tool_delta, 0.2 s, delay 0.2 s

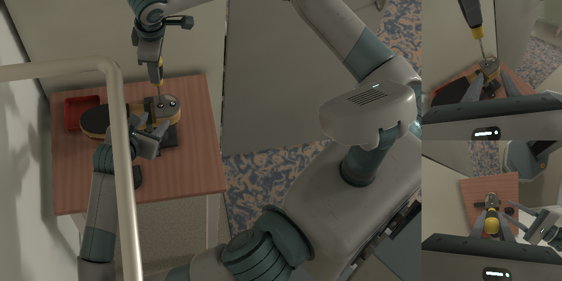R -127 1240 852, 0 100 1, -12 0 -99, 31. L -138 1368 783, 30 60 74, 93 0 -38, 50. Base. Camera 1586, 1 88 47, 100 -1 0

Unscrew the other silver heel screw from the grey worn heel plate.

R500499496500500555469 L500500500 B500500500
